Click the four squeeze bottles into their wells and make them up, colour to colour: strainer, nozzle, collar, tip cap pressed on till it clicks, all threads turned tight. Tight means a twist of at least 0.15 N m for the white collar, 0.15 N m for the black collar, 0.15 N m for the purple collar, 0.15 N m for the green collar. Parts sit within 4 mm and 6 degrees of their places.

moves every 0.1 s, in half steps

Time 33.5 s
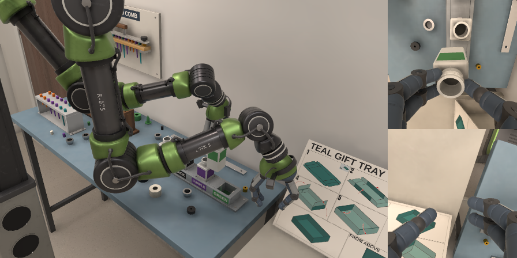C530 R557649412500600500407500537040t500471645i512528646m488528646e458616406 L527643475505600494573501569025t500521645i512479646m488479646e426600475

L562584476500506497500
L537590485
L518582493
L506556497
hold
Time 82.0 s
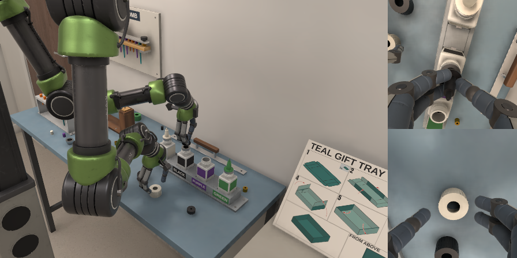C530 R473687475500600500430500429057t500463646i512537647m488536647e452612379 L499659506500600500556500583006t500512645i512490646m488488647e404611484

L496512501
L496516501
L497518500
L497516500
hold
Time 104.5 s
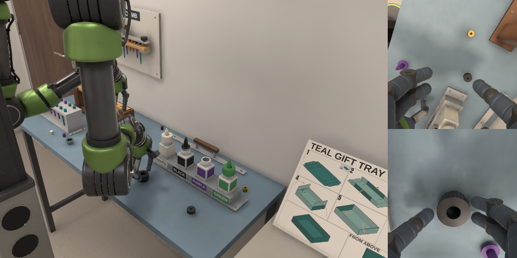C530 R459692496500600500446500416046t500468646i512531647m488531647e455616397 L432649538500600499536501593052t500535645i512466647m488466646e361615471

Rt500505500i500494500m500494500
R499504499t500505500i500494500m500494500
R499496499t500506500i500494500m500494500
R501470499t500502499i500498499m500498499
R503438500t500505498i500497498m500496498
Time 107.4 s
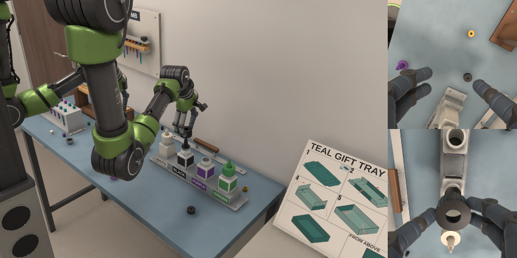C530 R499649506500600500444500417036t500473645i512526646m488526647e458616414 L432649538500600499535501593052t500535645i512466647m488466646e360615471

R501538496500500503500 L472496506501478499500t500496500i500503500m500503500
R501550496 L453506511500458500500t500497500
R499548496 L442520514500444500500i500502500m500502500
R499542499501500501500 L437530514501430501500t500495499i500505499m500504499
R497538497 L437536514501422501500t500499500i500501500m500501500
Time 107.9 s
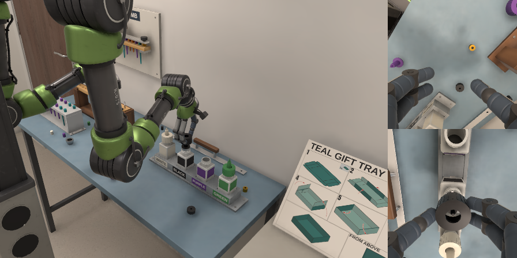C530 R499657505498600500444499417036t500473645i512526646m488526647e457616412 L424651541500600499509501600046t500532645i512469646m488468646e359614468

R499536499 L439536514501418501500t500496500i500503500m500503500
R499536499 L442536514500416500500t500501501i500499501m500501501
R499532499 L442534514501416501500
R500530497500502500500 L444534512501416501500i500499500
R500520497500514500500 L444534512501416501500t500501500
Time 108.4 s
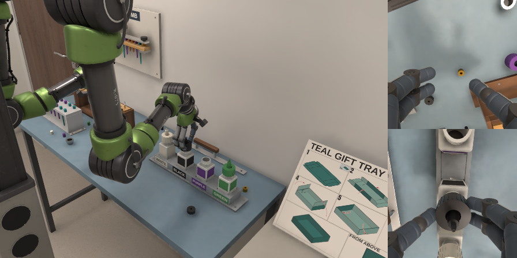C530 R499664505498600500444499417036t500473645i512526646m488526647e457616412 L412658543501600500454500589043t500531646i512470647m488470647e360614467

R501510499500528500500 L442534514500416500500
R500504500500554500500 L439536516500416500500
R501502499500578500500 L434540517499416501500
R501502499499604499500 L421548518500422503500
R501500499499622499500 L410556521500434503500
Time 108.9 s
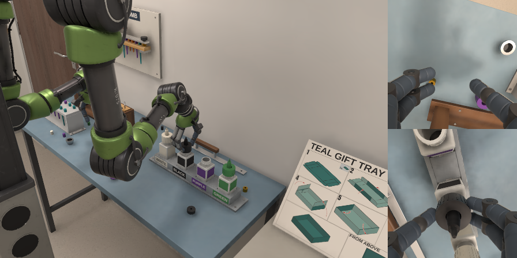C530 R499665505497600500418498443036t500473645i512526646m488526647e457616414 L400666547501600500413501550044t500531646i512470647m488470647e364615469

R500500497500634497500 L394564526501454501500
R500500497500640497500 L384570527
R500502497500642497500 L382574527
R500502497499636499500 L386576526
R500502497499612499500 L411570520
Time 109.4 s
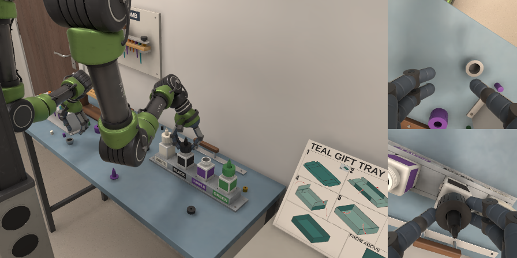C530 R499665505499600502403498522036t500473645i512526646m488526647e460614426 L381678552501600500405501531044t500531646i512470647m488470647e368615466

R500502497499580499500 L438560512
R500502497499546499500 L469540506
hold
hold
hold
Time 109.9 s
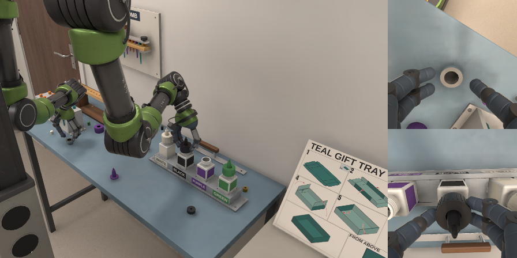C530 R499665505501600502422499563036t500473645i512526646m488526647e462612432 L371688554500600500405500531044t500531646i512470647m488470647e370615466

Rt500505499m500494498
hold
hold
Rt500504500i500496500m500495499 L499510499t500496500i500504500m500505500
Rt500501500i500499500m500498500 L499522499t500495500i500505500
Rt500499500i500501500m500501500 L499528499t500495500m500505500
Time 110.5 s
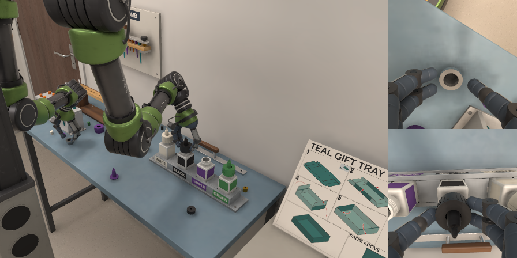C530 R499665505501600502422499563037t500473645i512526647m488526647e462612432 L371690554500600500405500531037t500528646i512473647m488474647e370615466

Rt500498500i500502500m500502500 L499524499t500495500i500505500m500505500
Rt500497500i500503500m500503500 L499516499t500495500i500505500m500505500
R500494497t500496500i500504500m500504500 L500508497500500500500t500495500i500505500m500505500
R501468499501496501500t500494500i500506500m500506500 Lt500495500i500505500m500505500
R506436500503492500500 L501496496t500495500i500505500m500505500
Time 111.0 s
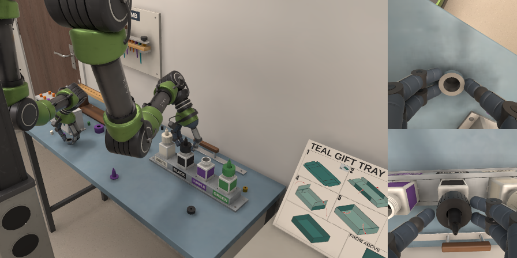C530 R499664505500600502422499562047t500468645i512532647m488531647e462612432 L371693555500600500405500531026t500522646i512479647m488480647e370615467

R518406495506484497500i500503500 L510484493500502500500t500498500i500501500m500501500
R531388485506478494500 L524472487500506500500t500495498i500503499m500503499
R543392461506478494500 L553462474500512500500t500494497i500504498m500504498
R550404434500480497500 L581456462500518500500t500493497i500506498m500506498
R552428406496484501500 L608456449500526500500t500494498
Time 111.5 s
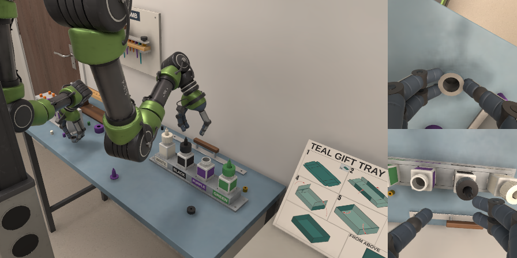C530 R506644500502600505414499551051t500466645i512533647m488534647e462613429 L379687551500600500407500538024t500521645i512479647m488480647e368615464

R552448383490484504500 L622456440500534500500
R560468372492482503500 L631456437499538499500
R570484367493478502500 L632456436499542499500
R577498369497474500500 L633456437499546499500
R581508370497472500500 L633458437499548499500
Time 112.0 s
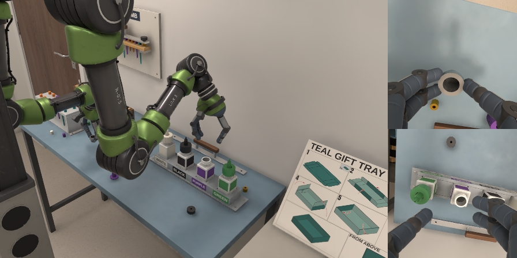C530 R520639475500600501408499539051t500466645i512533647m488534647e460616416 L405679539499600500421499561024t500521645i512479647m488480647e360614466

R584514370499472499500 L636458437499550499500
R584516370499472499500 L636458437499550499500
R584518370499474499500 L636456437499550499500
R583520371499476499500 L636456437499548499500
R580522374499478499500 L636456437497546497500
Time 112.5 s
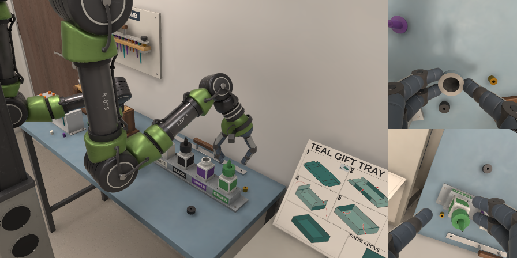C530 R537643450499600500402499521051t500466645i512533647m488534647e455616406 L431670527499600501445499584024t500521645i512479647m488480647e362615475

R575524383499482499500 L633456437499542499500
R558528409500486497500 L633456437499538499500
R539532437 L633456437499534499500
R519524466 L633456437499526499500
R507514484 L632456439499518499500
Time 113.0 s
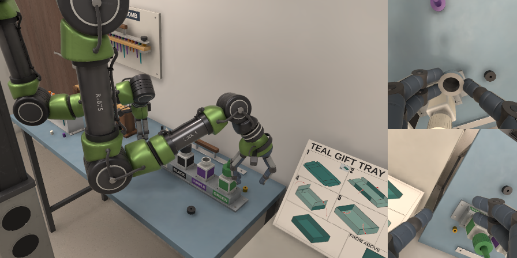C530 R546648435500600500401499514051t500466645i512533647m488534647e453616405 L458662515499600500467499594024t500521645i512479647m488480647e378616482

L632456439
L632456439
L632456439
L632456439
L633460437
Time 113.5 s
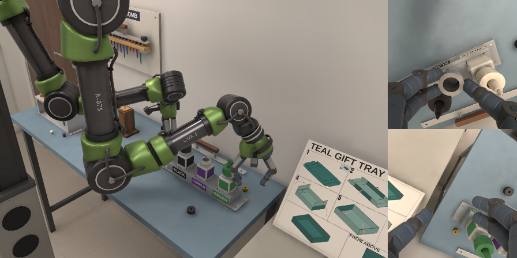C530 R547649435500600500401500514051t500466645i512533647m488534647e452616405 L485654503499600500469500595024t500521645i512479647m488480647e403612482

L633464437
L633476437
L631490440
L615514447
L596536456
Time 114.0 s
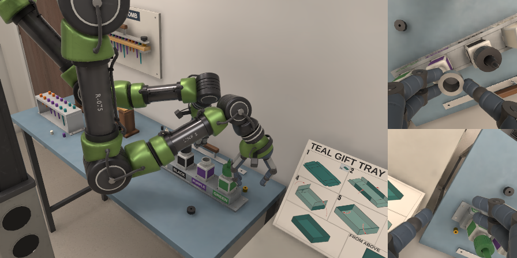C530 R547649435500600500401500514051t500466645i512533647m488534647e452616405 L511652492499600500469499595024t500521645i512479647m488480647e428599479

L562554471
L532560481
L511546491
hold
hold
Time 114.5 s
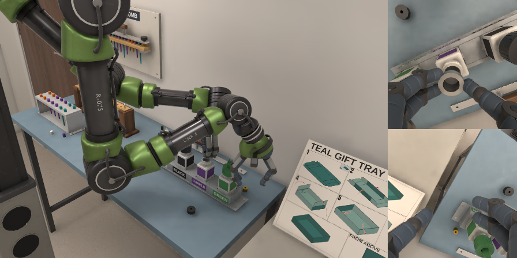C530 R547649435500600500401500514051t500466645i512533647m488534647e452616405 L517661488500600500469500595024t500521645i512479647m488480647e438591477

hold
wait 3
R496498501 L496498501
L494498503
hold
hold
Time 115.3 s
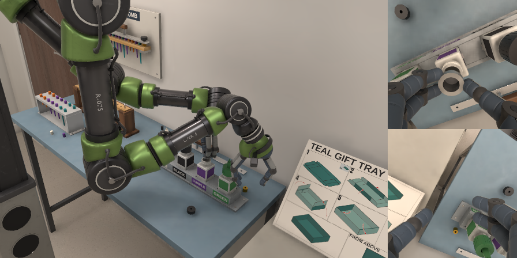C530 R547649435500600500401500514051t500466645i512533647m488534647e452616405 L517661489500600500469500595024t500521645i512479647m488480647e437591477

hold
R497498500
hold
L497500500
L497514500497500497500
L497528500496500496500
L496534501
L496530501
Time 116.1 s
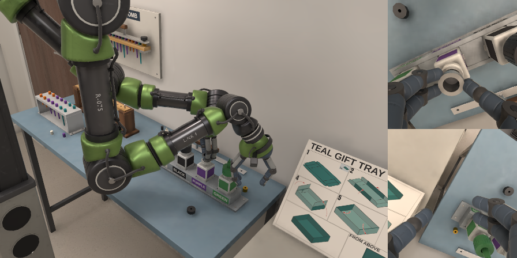C530 R547649435500600500401500514051t500466645i512533647m488534647e452616405 L517664489501600498469502595024t500521645i512479647m488480647e437591477

hold
L497508500
hold
hold
hold
Rt500505500i500495500m500495500 Lt500497500i500503499m500503499
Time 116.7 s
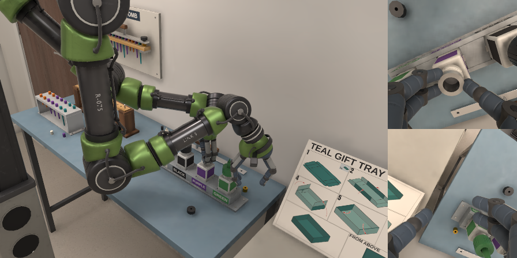C530 R546649435500600500401500514051t500466645i512533647m488534647e452616405 L517667489501600498469502595024t500521645i512480647m488480647e438591477

R496496501 L497500500500498500500t500501500i500501500m500500501
R485490507500498500500i500495500m500495500 Lt500501500i500498500m500498500
R469486515500494500500t500505500i500495500m500495500 Lt500503500i500497500m500497500
R441494529500488500500t500505500i500495500m500495500 Lt500504500i500495500m500496500
R414508545500482500500t500502500i500498500m500498500 L497494500t500507500i500493500m500492500
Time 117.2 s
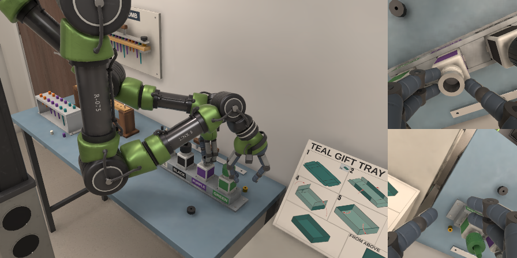C530 R543647437500600500401500511038t500472645i512527647m488527647e450616404 L517667489501600498468502595029t500524645i512477647m488478647e438591477

R392522557500476500500t500505499i500496499m500496499 L493470502500502500500i500495500m500494500
R378528563500470500500t500501500i500499500m500499500 L487444504500506500500
R371532567500464500500t500504499i500496499m500497499 L468424516500512500500t500501500
R368534567500460500500t500501500i500499500m500499500 L445418528500516500500
R367536568500458500500t500499501i500500501m500500501 L417426545500524500500
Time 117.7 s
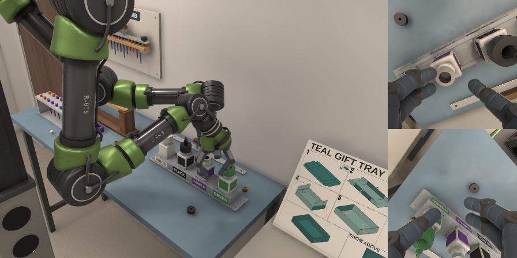C530 R521653449500600499400500491030t500476645i512523646m488524646e439614392 L514657491501600498473502596040t500529645i512472647m488472647e432596478

R367536568501456501500t500498501i500501501m500501501 L395438557500528500500
R368536570501454501500 L379454567501534501500
R368536570501452501500 L371466570501538501500
R368536570501450501500 L367476571501540501500
R367536568501450501500 L367484571503542500500
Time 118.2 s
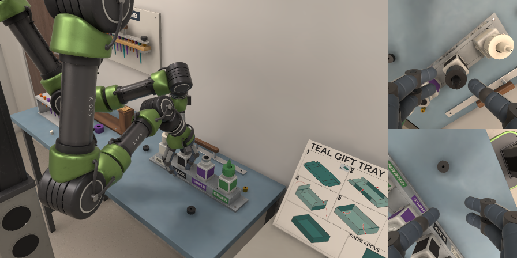C530 R493661464501600499410500457033t500475646i512524647m488525647e441611378 L490648504501600498498502600040t500529645i512472647m488472647e408610482

R367536568501450501500 L367488571503542500500
R368536570501450501500 L368492573503542500500
R368536570501450501500 L368492573503542500500
R367536571500452503500 L368494573501540501500
R367536571500454503500 L368494570503538500500
